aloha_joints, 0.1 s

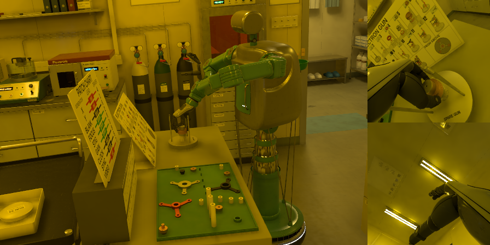R joints 41 70 -81 139 -105 -93 111, 377 -251 348, 93 0 36, -36 0 93, 96, tips 15 -12 123, 21 106 124, 4 106 125. L joints 101 30 -113 110 47 -68 95, 510 105 81, -1 1 -100, -100 0 1, 25, tips 16 -18 124, 15 -74 125, 6 -44 69. Torso joints 328. Base. Camera 891 1845 702, -21 -93 -31, -97 24 -8
[1.761, 0.524, -1.977, 1.924, 0.819, -1.185, 1.659, 0.26, 0.016, -0.018, 0.124, 0.015, -0.074, 0.125, 0.006, -0.044, 0.069, 0.722, 1.228, -1.421, 2.429, -1.836, -1.620, 1.944, 1.00, 0.015, -0.012, 0.123, 0.021, 0.106, 0.124, 0.004, 0.106, 0.125, 0.328, 0.000, 0.000, 0.000]

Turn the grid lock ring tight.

[1.819, 0.623, -2.048, 1.912, 0.887, -0.818, 1.217, 0.11, 0.016, -0.037, 0.120, 0.018, -0.055, 0.121, 0.006, -0.043, 0.067, 0.724, 1.230, -1.419, 2.433, -1.834, -1.620, 1.943, 1.00, 0.015, -0.012, 0.123, 0.021, 0.106, 0.124, 0.004, 0.106, 0.125, 0.327, 0.000, 0.000, 0.000]
